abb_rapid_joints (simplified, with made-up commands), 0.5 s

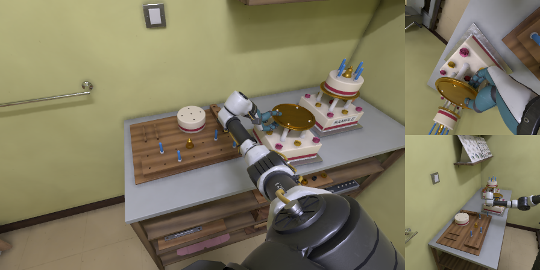R joints 28 38 54 -18 -91 -90, 333 -720 188, -38 -92 -4, -3 5 -100, 31, tips 15 24 124, 23 70 125, 6 70 125, -10 41 63, -22 39 59. Torso joints 451. Base. Head -41 44. Camera 53 -61 717, 54 -47 -70, -66 -76 0
MoveAbsJ [28.4,37.9,53.6,-18.4,-91.4,-90.3], v10, fine, tool0;
g_MoveTo 31.3;
Set_thumb [15.0,23.8,124.3];
Set_index [23.3,69.9,124.9];
Set_middle [6.0,70.2,125.0];
Set_ring [-9.6,40.6,63.3];
Set_little [-21.7,39.2,58.8];
Set_torso [450.8];
Set_base [0.0,0.0,0.0];
Set_head [-41.0,43.9];

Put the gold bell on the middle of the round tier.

MoveAbsJ [30.6,32.8,57.9,-19.2,-98.2,-86.2], v150, fine, tool0;
g_MoveTo 41.0;
Set_thumb [15.0,18.8,124.3];
Set_index [23.4,74.9,124.9];
Set_middle [6.0,75.2,125.0];
Set_ring [-9.6,40.5,66.5];
Set_little [-21.6,39.3,58.6];
Set_base [-0.1,-0.1,0.0];
Set_head [-40.9,43.9];
